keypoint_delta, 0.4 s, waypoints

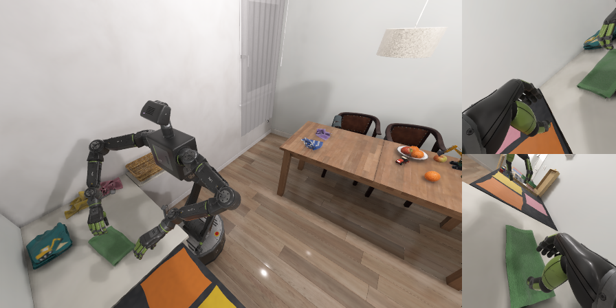R -777 929 585, 13 96 -23, 43 -26 -86, 59, tips 14 10 124, 21 84 125, 4 84 125, -13 84 121, -28 87 110. L -452 863 423, -36 89 -26, 71 45 55, 49, tips 15 -15 125, 21 -79 125, 4 -80 126, -13 -79 122, -27 -82 110. Base. Camera 1774, -2 58 81, 100 4 0

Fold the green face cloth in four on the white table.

R527504458463495524507516535t501497500i500502500m500503500r500502500l501502500 L525480477510503506502503500t499502500i500499500m500500500r500499500l500499500 B500500500
